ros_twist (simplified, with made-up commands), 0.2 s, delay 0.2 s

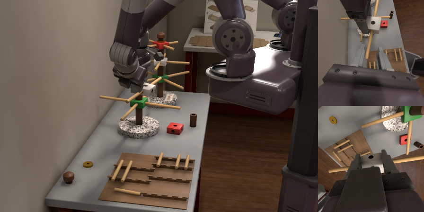R 482 99 255, 0 1 -100, 26 -97 0, 57. L 402 210 311, 39 -62 -68, -92 -30 -26, 34. Base. Camera -474 1156 763, 58 -72 -38, -77 -63 1

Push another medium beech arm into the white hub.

right_twist: {linear: {x: -0.001, y: -0.006, z: 0.000}, angular: {x: 0.11, y: 0.14, z: -2.04}}
right_gripper: {position: 0.047}
left_twist: {linear: {x: -0.017, y: 0.056, z: -0.188}, angular: {x: -0.07, y: 0.15, z: 0.16}}
left_gripper: {position: 0.034}
cmd_vel: {linear: {x: 0.000, y: 0.000}, angular: {z: 0.00}}
